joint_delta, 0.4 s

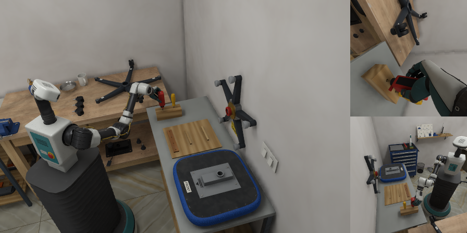R joints 55 2 81 4 -87 -55, 684 -271 169, 35 -46 -82, 74 67 -6, 36, tips 16 21 124, 20 72 126, 3 72 125, -13 70 122, -28 71 110. Torso joints 328. Base. Camera -669 -1163 1337, 67 38 -64, 45 -89 -7

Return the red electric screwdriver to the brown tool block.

R501500499500500500518t500489499i500511499m500512499r500509500l500511500 B500500500
